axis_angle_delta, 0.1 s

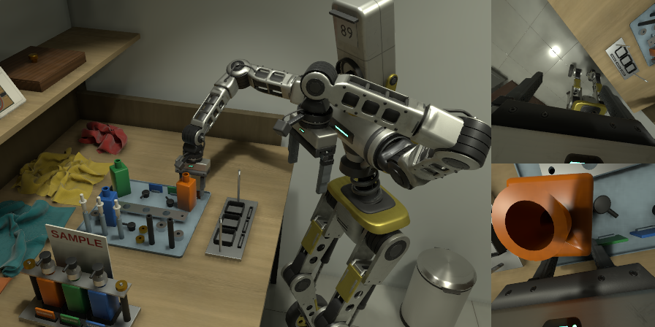R 462 -308 35, 9 13 -99, 81 -58 0, 59. L 370 235 443, 0 0 -100, 0 -100 0, 110. Base. Camera 820 892 977, -35 -76 -55, -92 40 4

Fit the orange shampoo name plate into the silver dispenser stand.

right position: 0.0 0.0 -0.6; rotation: 0.29 -0.94 0.16 0.4
left position: 0.0 0.0 0.0
base: 0.0 0.0 0.0
